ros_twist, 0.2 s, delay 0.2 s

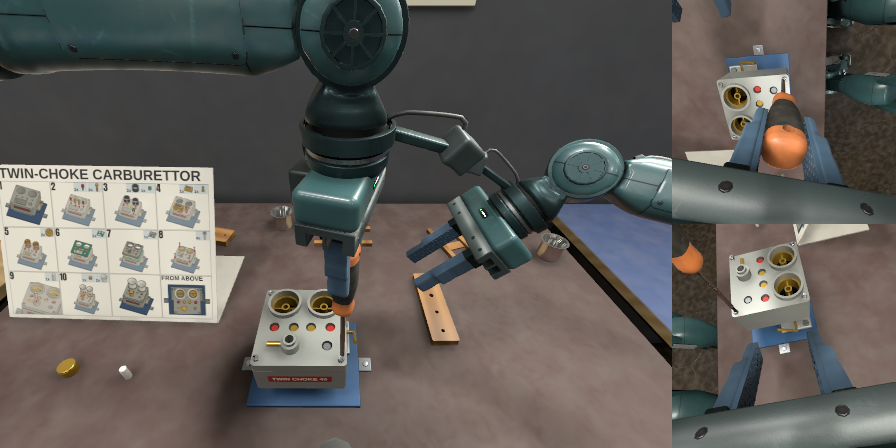R 415 -118 219, 1 72 -70, 100 0 1, 43. L 336 -9 295, 0 0 -100, -95 31 0, 31. Base. Head 0 37. Camera 116 0 519, 80 0 -60, 0 -100 0

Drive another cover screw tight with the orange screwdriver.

right_twist: {linear: {x: 0.000, y: 0.000, z: 0.000}, angular: {x: 0.00, y: 0.00, z: 0.00}}
right_gripper: {position: 0.043}
left_twist: {linear: {x: 0.003, y: 0.000, z: -0.002}, angular: {x: 0.00, y: 0.00, z: 2.23}}
left_gripper: {position: 0.000}
cmd_vel: {linear: {x: 0.000, y: 0.000}, angular: {z: 0.00}}
head: {pan: 0.00, tilt: 0.00}
